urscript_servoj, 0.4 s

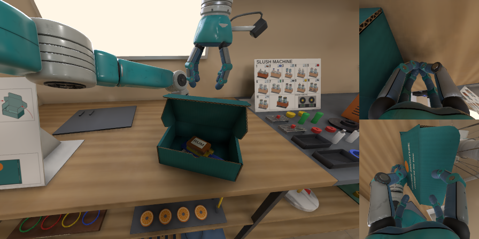R joints 87 2 -54 54 73 -102 -73, 482 66 1060, -3 0 -100, -74 67 2, 70, tips 0 -42 123, 41 0 123, 0 42 123, -41 0 123. L joints 61 20 -64 42 88 -60 -110, 579 101 829, 6 -40 -92, 70 67 -25, 1, tips 0 7 122, 7 0 124, 0 -7 123, -8 0 124. Torso joints 526. Base. Head 19 32. Camera 161 30 1141, 80 28 -54, 33 -94 0
servoj([1.5125, 0.0373, -0.9504, 0.9378, 1.2733, -1.7738, -1.2792]) # right
rq_move(114) # right
set_thumb([0.000, -0.042, 0.123]) # right
set_index([0.041, 0.000, 0.123]) # right
set_middle([0.000, 0.042, 0.123]) # right
set_ring([-0.041, 0.000, 0.123]) # right
servoj([1.0713, 0.3423, -1.1088, 0.7321, 1.5386, -1.0426, -1.9155]) # left
rq_move(254) # left
set_thumb([0.000, 0.007, 0.122]) # left
set_index([0.007, 0.000, 0.124]) # left
set_middle([0.000, -0.007, 0.123]) # left
set_ring([-0.008, 0.000, 0.124]) # left
set_torso([0.526])
set_base([0.000, 0.000, 0.0000])
set_head([0.3337, 0.5651])

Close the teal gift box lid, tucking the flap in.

servoj([1.3917, 0.1377, -1.0846, 1.3624, 1.0303, -1.6621, -1.0316]) # right
rq_move(113) # right
set_middle([0.000, 0.041, 0.123]) # right
servoj([1.0719, 0.3405, -1.1083, 0.7279, 1.5395, -1.0430, -1.9180]) # left
rq_move(255) # left
set_thumb([0.000, 0.004, 0.121]) # left
set_index([0.002, 0.000, 0.121]) # left
set_middle([0.000, -0.002, 0.120]) # left
set_ring([-0.002, 0.000, 0.120]) # left
set_base([0.000, 0.000, -0.0004])
